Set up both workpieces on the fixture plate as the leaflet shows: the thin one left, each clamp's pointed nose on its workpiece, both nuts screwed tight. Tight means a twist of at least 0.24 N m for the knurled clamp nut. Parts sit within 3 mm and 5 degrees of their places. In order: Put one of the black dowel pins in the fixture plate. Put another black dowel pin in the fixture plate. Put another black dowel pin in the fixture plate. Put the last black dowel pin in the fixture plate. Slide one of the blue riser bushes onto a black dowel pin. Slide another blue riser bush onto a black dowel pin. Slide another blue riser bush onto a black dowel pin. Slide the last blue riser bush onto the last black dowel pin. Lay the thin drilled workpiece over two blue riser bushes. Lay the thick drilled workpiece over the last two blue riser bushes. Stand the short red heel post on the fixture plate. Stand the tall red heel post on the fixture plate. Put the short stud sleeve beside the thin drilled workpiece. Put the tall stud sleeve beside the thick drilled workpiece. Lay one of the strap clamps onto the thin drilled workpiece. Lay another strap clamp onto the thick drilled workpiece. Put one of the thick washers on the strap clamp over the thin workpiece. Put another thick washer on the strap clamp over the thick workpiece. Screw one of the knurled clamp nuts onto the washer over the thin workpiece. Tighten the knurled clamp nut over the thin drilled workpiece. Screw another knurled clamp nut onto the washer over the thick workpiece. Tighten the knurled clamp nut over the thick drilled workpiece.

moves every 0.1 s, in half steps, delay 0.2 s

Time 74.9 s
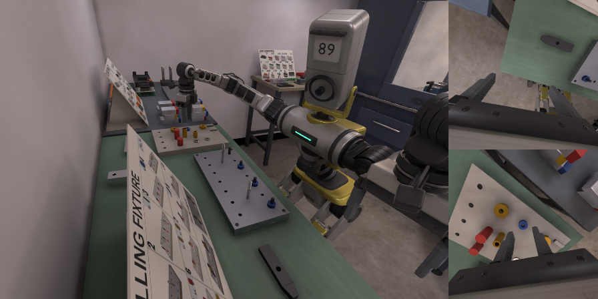C530 R464600486500600500530500595038e513567534 L571576311500600500453500588110e636554316

hold
R500516500
R500536500500500500494
R500544500
R500542500
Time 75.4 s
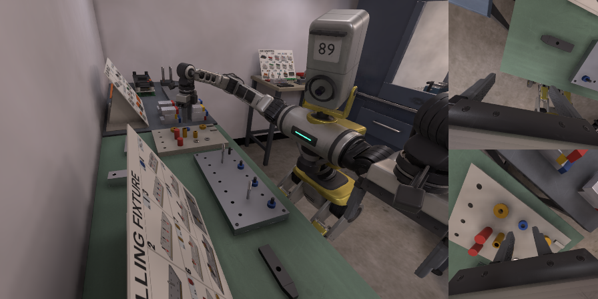C530 R464601486500600500530500595038e513568534 L571576311500600500453500588110e636554316

R500532500
R500520500
R500512500
hold
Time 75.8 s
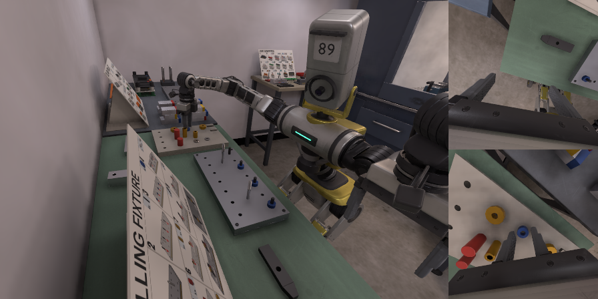C530 R464610486500600500530500595032e514571535 L571576312500600500453500588110e636554316

R500502500
R500500500500500500477
hold
hold
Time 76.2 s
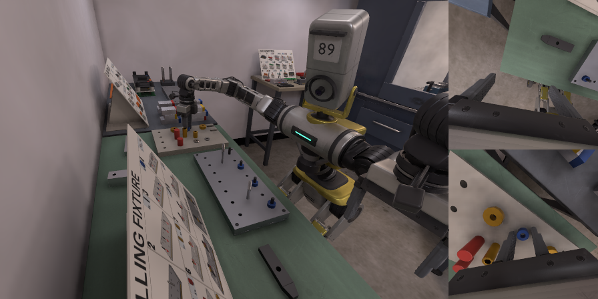C530 R464611486500600500530500595032e514571536 L571576311500600500453500588110e636554316

hold
R500496500
R504474495
R511450487e499476494
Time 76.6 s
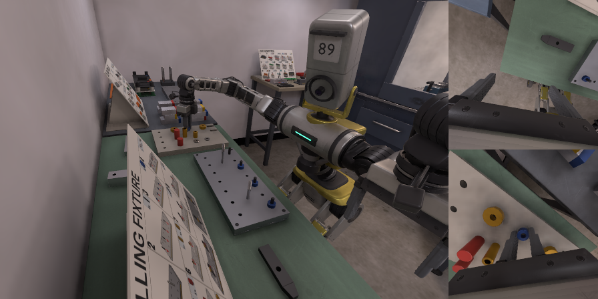C530 R464611486500600500530500595023e514571536 L571576311500600500453500588110e636554316

R535446463
R556454439
R570472427
R576486421
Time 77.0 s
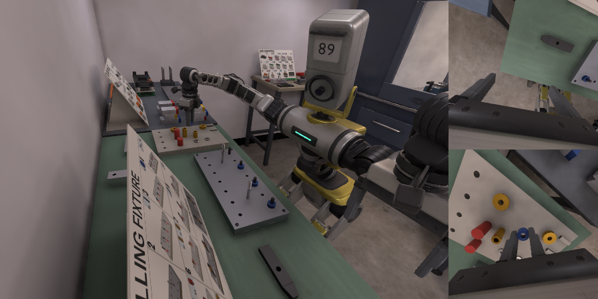C530 R469602480500600500530500595023e514567534 L571576312500600500453500588110e636554316

R577496419
R577500419e483466468
R577500419e484458461
R575500419e482456453
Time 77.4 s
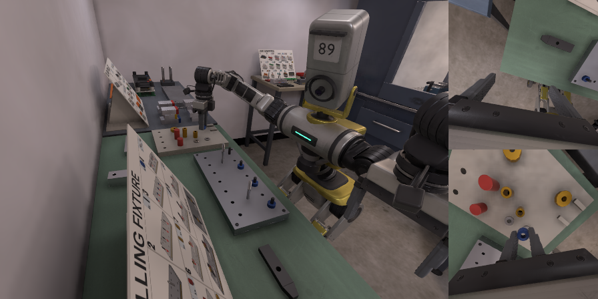C530 R486599463500600501530500595023e511562530 L571576312500600500453500588110e636554316

R575502419e480456445
R572502423e481456438
R562504433e485462442
R549506447
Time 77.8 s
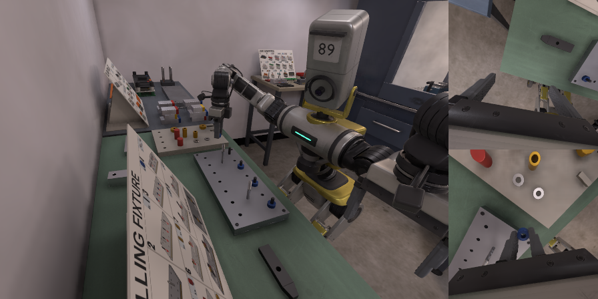C530 R502599446500600501530499595023e507552519 L571576312500600500453500588110e636554316

R533508464
R519510481
R507508492
R501504497
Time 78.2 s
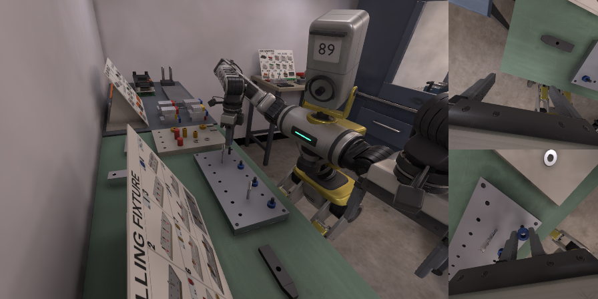C530 R512600436500600500530500595023e504546508 L571576311500600500453500588110e636554316

hold
hold
R500508500
R502514499
R501518497
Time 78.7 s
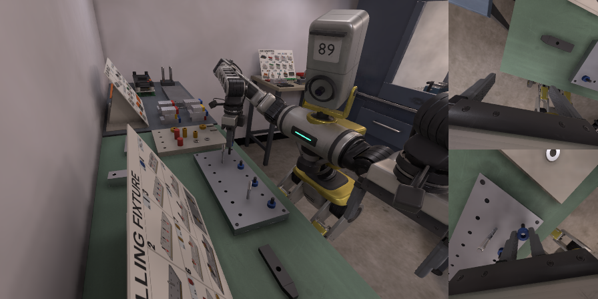C530 R512601436500600500530500595023e504546507 L571576311500600500453500588110e636554316

R499518498
R498526501
R501534502
R500530500
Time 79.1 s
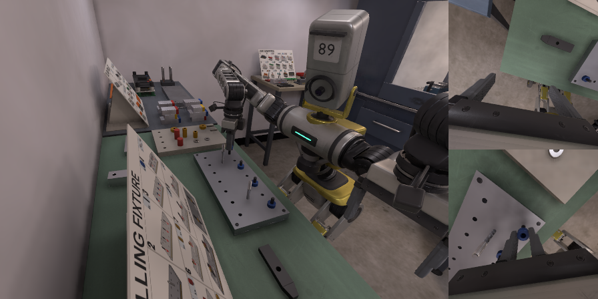C530 R512605435500600500530500595023e503547507 L571576311500600500453500588110e636554316

R500518500
R500508500
hold
hold
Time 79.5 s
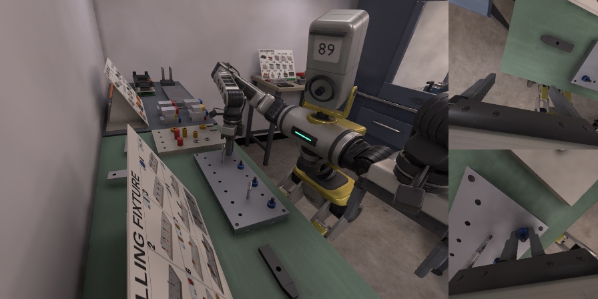C530 R512611435500600500530500595023e501549506 L571576311500600500453500588110e636554316

R500502500500500500514
R500502500500500500509
hold
hold
R500486500
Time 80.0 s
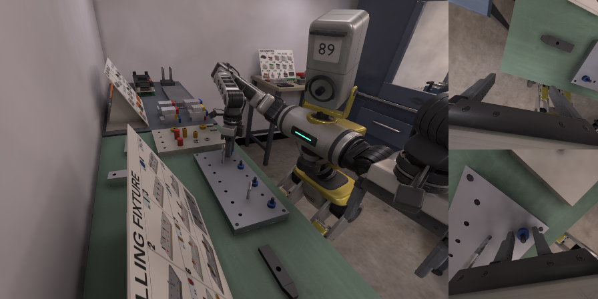C530 R512611435500600500530500595033e501549506 L571576311500600500453500588110e636554316

R500462500e511480503
R500434500e518472504
R500410500e520470503
R478418505500506500500e517480507
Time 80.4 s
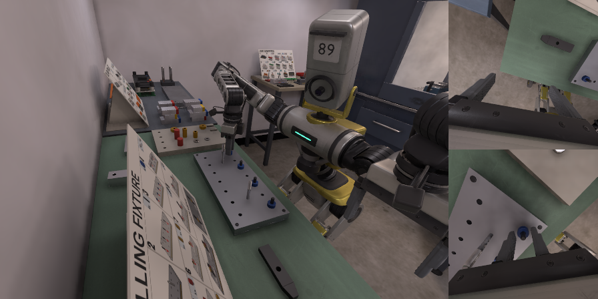C530 R512607435500600500530500595032e502548507 L571576312500600500453500588110e636554316

R440446516500518500500
R413476524500528500500
R401492527502532499500
R399498527502532499522
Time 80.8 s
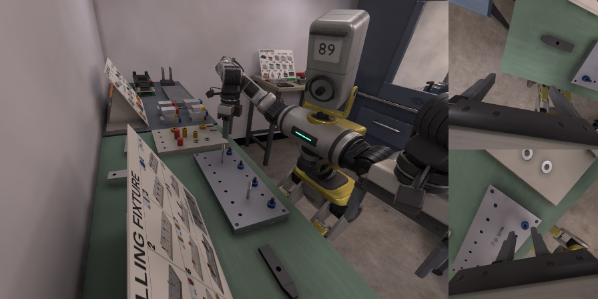C530 R506591437500600499536501593032e506544509 L572577311500600500453500588110e636554316

R397500528501532502500
R397502528501532502500e494506497
R399502527501532502500e493502490
R399502527501532502500e489504483
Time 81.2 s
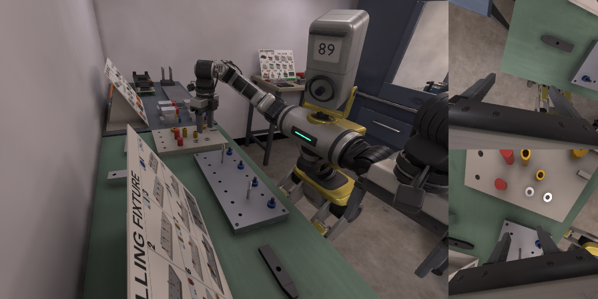C530 R484590443501600500557500582054e504548511 L571576311500600500453500588110e636554316

R397504528501530502500e487506475
R397502528501530502500e485504467
R396502526501532502500
R399502524501532502500
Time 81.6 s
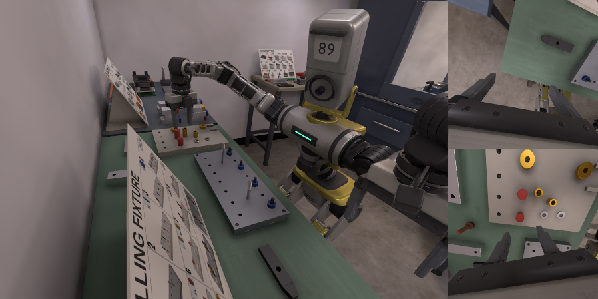C530 R462590449501600500575499566054e502549507 L571576312500600500453500588110e636554316

R404506524501530502500
R408514524502528504500
R416536522502526504500
R431552516501520502500
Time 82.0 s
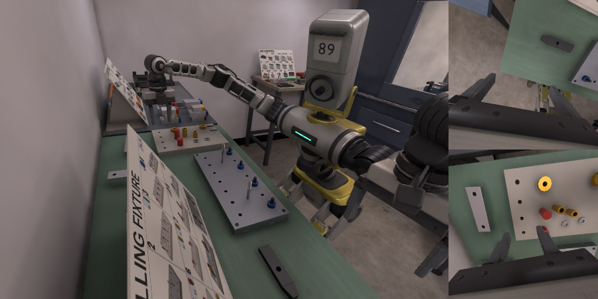C530 R441590454501600500588499547054e497550495 L571576311500600500453500588110e636554316

R456560510501512502500
R480554504501506502500
R492538502
R496522500
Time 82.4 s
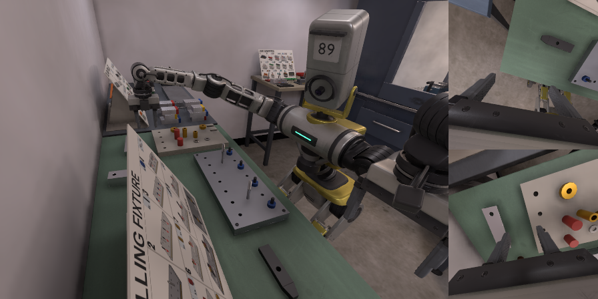C530 R426599458501600500594499533054e492558483 L571576311500600500453500588110e636554316

R499510498
hold
hold
hold
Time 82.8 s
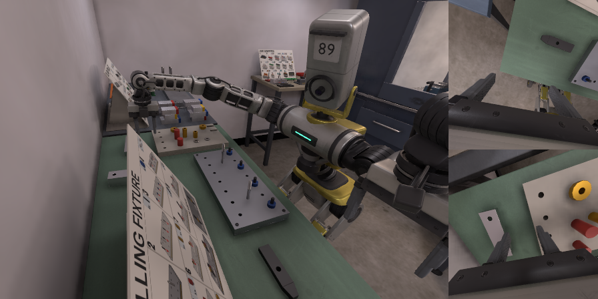C530 R425605458501600500595499532054e492560484 L571576311500600500453500588110e636554316

B502500500
B513500500
B529500500
R495504498500500500500 B539500500
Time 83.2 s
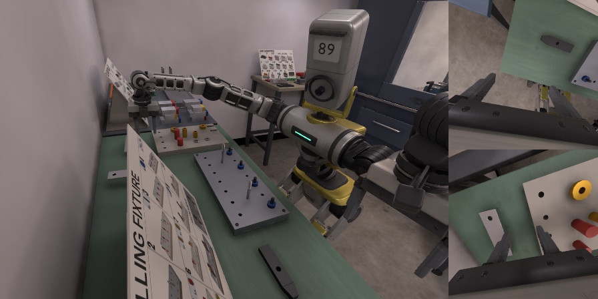C530 R425605458500600500595500532054e491560484 L571576311500600500453500588110e635554316

B539500500
B528500500
R503498501
hold
